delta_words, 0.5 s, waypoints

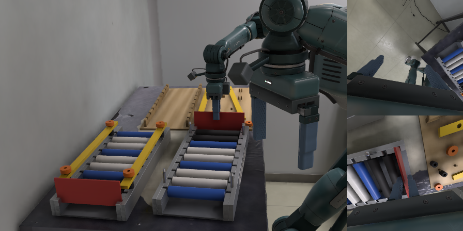R 116 498 1331, 0 100 -1, 24 1 97, 15. L 150 280 598, 1 100 0, -37 0 93, 110. Base. Camera 590, -2 35 94, 100 6 0

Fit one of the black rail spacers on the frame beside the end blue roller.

R up 39 tipaway 0 B500500500
